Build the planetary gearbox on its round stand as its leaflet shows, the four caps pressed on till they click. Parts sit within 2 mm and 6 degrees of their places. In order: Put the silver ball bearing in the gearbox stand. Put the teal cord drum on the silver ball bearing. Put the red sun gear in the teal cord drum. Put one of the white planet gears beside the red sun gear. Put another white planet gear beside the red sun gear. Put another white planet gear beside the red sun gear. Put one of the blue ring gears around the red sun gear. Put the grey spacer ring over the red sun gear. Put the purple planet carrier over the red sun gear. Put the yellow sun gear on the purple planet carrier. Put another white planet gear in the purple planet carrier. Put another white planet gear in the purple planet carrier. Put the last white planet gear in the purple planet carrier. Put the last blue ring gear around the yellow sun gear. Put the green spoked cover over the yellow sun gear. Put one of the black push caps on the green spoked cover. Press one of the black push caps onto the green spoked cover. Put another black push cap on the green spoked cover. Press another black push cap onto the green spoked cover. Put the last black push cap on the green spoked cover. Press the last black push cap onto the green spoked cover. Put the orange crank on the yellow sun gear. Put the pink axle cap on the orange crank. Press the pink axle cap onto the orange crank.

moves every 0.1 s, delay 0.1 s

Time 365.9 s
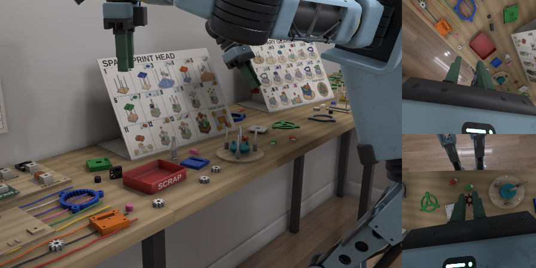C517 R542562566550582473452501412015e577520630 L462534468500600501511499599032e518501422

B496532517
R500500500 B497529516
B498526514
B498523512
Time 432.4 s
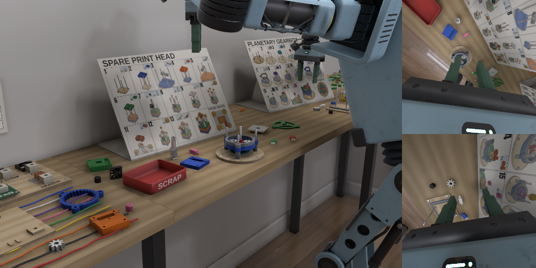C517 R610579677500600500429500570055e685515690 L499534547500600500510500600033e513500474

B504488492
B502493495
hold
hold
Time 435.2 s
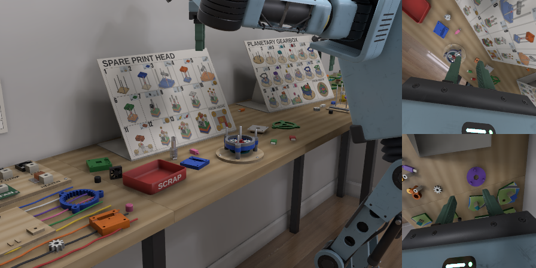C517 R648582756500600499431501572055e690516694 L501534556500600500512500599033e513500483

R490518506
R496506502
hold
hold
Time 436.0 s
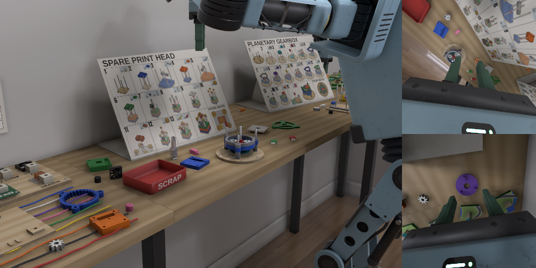C517 R643591760500600500431500572055e681520695 L501534556500600500512500599033e513500483

R502516499500499500500
R501514499
R501509499
hold
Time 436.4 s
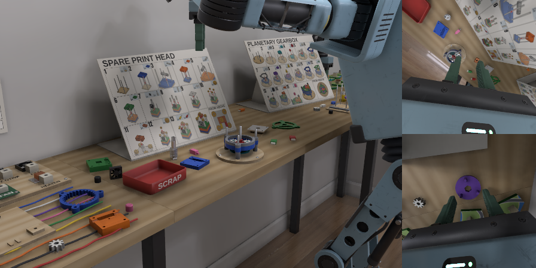C517 R644598759500600500430500571055e680523695 L501534556500600500512500599033e513500483

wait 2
R500502500
R500505500
R500506500
R500506500
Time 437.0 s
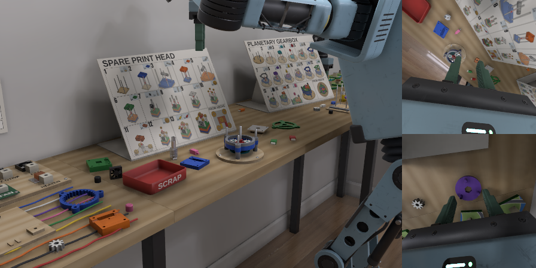C517 R644599759500600500430500571055e680524695 L501534556500600500512500599033e513500483

R500505500
R500505500
R500506500
R500506500
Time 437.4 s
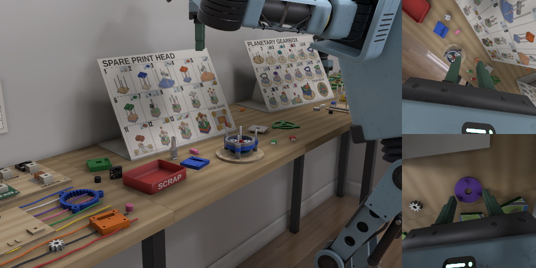C517 R644601759500600500430500571055e679525694 L501534556500600500512500599033e513500483

R500504500
R499502500
hold
R500500500
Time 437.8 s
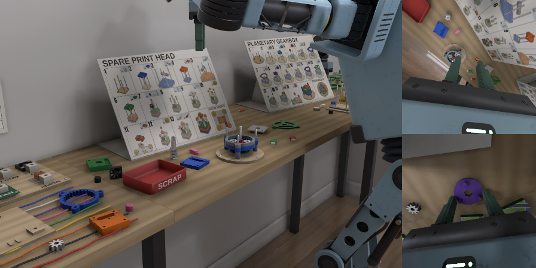C517 R644603759500600500430500571055e678526694 L501534556500600500512500599033e513500483

R501500500500500500460
R500500500500500500460
R500500500500500500460
R500500500500500500490
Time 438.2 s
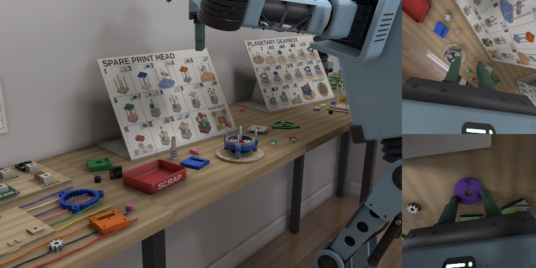C517 R644603759500600500430500571046e678526694 L501534556500600500512500599033e513500483

R500500500500500500490
R500500500500500500490
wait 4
R500487500
R501472499
R505460496
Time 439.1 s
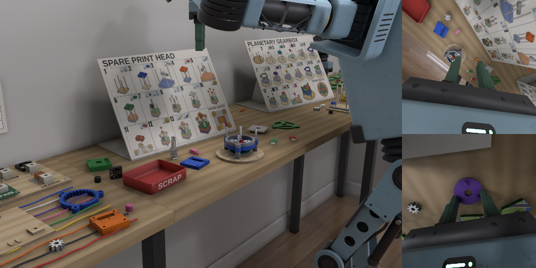C517 R644601759500600500430500571046e679525694 L501534556500600500512500599033e513500483

R511455491500499500500
R518450485
R523447479500499500500
R521447472499498500500
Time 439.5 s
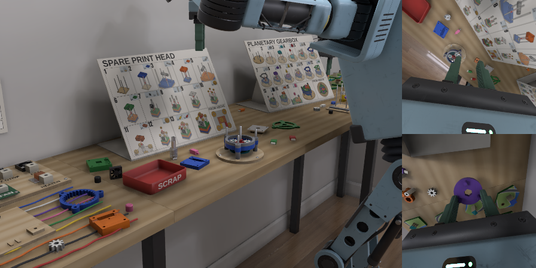C517 R649582756500600501429500571046e692516693 L501534556500600500512500599033e513500483

R514451466499498500500
R496463458499498500500
R477477452499498500500
R463492451499497499500e500497500
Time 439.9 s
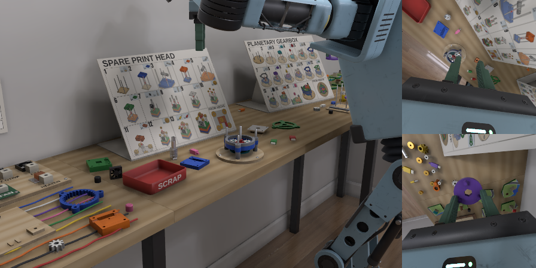C517 R653562741500600501427499569046e708510688 L501534556500600500512500599033e513500483

R456503453e490498505
R452509455499498500500e481500509
R452510455
R453510455499498501500
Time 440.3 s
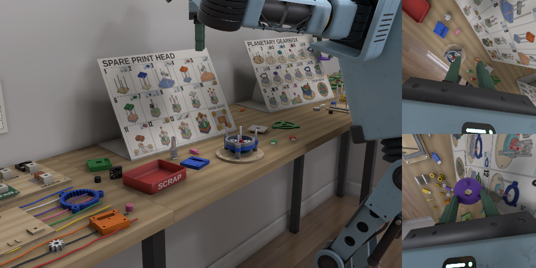C517 R636562721501600501425500566046e705509689 L501534556500600500512500599033e513500483

R453510456
R453509456499498500500
R453509456499498500500e458502510
R453509456e455502508
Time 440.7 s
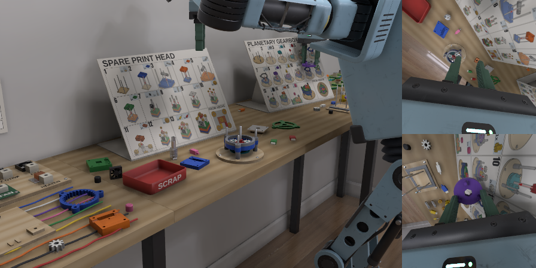C517 R615566702501600500424500565046e691511694 L501534556500600500512500599033e513500483

R453509456500498500500e452504505
R454510456e450506502
R454509456500498501500e447506498
R454510456e446507494
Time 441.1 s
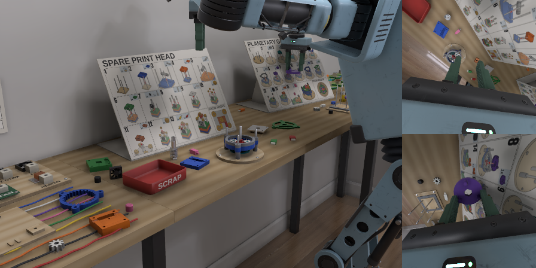C517 R595570683501600500422500563046e670513696 L501533556500600500512500599033e513500483

R453508457499498500500e444506490
R453509457499498500500e444506485
R454510456e445507481
R454509456500498501500
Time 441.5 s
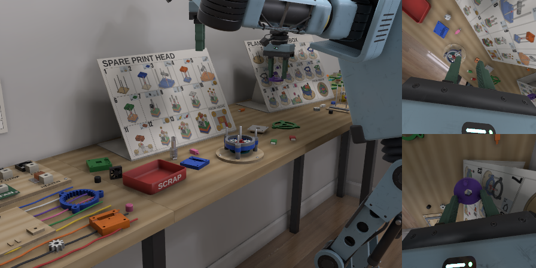C517 R575574665501600499420501560046e646516692 L501534556500600500512500599033e513500483

R455510457
R459507462
R467506469500499501500
R481504483
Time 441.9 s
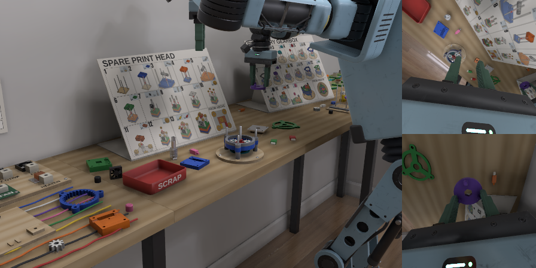C517 R555578647501600499419501559046e623518681 L501534556500600500512500599033e513500483

R494501495
R500500500500500500500
hold
hold
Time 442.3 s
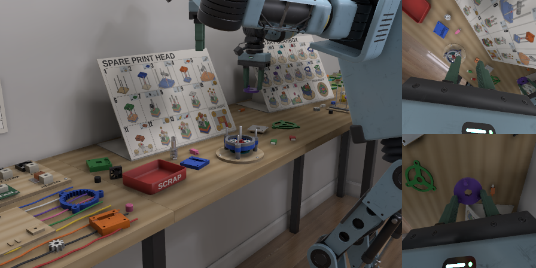C517 R550579642500600500419500558046e618519677 L501534556500600500512500599033e513500483

hold
B498503504
B494508511
B490514519
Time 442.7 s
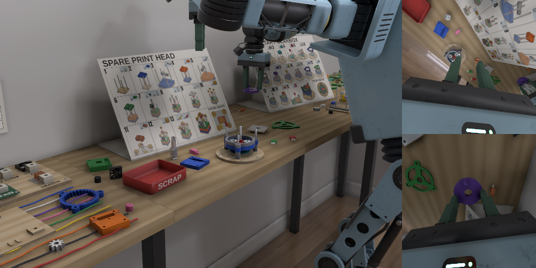C517 R550579642500600499419501558046e618519676 L501534555500600500512500599033e513500482

B486519526
B482524532
B479528537
B476531541
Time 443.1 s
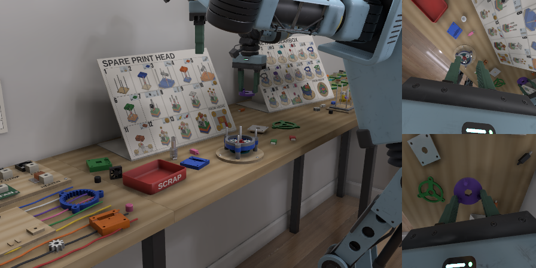C517 R543579625500600499415501552046e609519665 L501534535500600500505500600033e518500463

B474533545
B473535547
B473535548
B474534547
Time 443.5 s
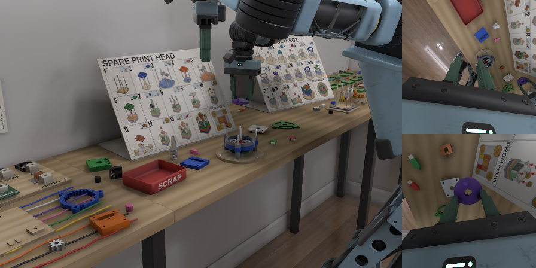C517 R535579594501600500408501540046e594519642 L505534499500600500491500600033e531500430

B475532545
B476530542
B479528537
B482524532
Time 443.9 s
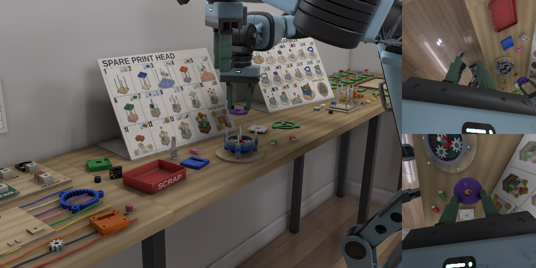C517 R530579562501600500404501527046e582519617 L513534464500600500478500598033e549500399

B486519526
B490513519
B494508511
hold
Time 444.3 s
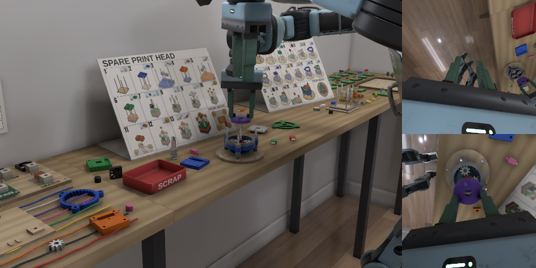C517 R530579542500600500402500519046e577519602 L521534443500600500470500595033e562500382

hold
hold
hold
hold
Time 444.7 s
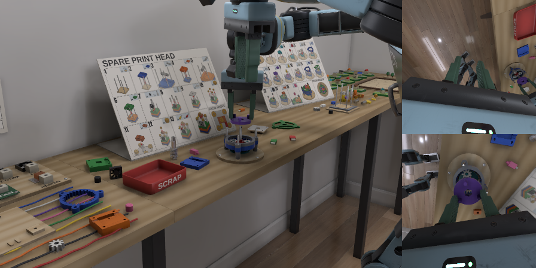C517 R529579541500600500402500519046e577519601 L521534442500600500469500595033e563500380

R500501498500499500500
R499502497
hold
hold
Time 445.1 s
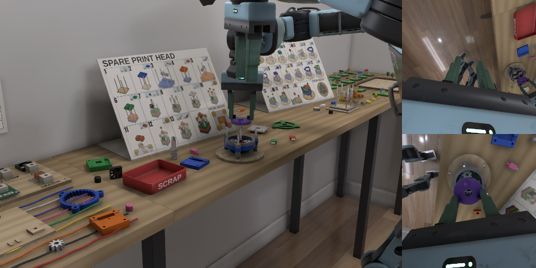C517 R529579540501600500402501518046e577519600 L521534441500600500469500595033e563500380

hold
R500508502500497500500
R500517504500494500500
R500525503500495500500
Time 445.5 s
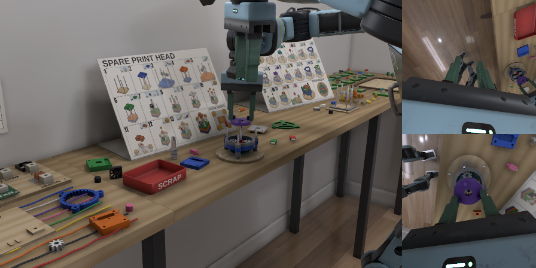C517 R529580540500600500401500516046e577520600 L521534441500600500469500595033e563500380

R500526501
R500518499
hold
hold
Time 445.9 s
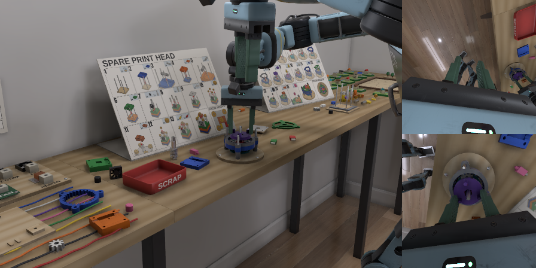C517 R529590541501600500401501512046e577525600 L521534441500600500469500595033e563500380

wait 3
R500501500
R500503500
R500505500
R500506500
